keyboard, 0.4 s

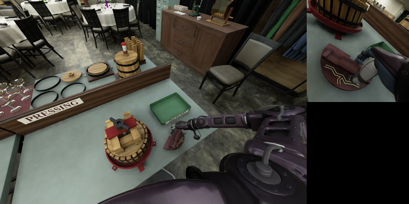R 155 653 256, -11 98 -18, -86 0 50, 45, tips 13 10 105, 20 68 105, 5 67 105, -8 34 55, -17 33 50. Base. Head -14 52. Camera 1447, 0 78 62, 100 0 0

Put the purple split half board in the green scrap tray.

> f1 x13 thumb 0 4 0 index 0 -6 0 middle 0 -5 0
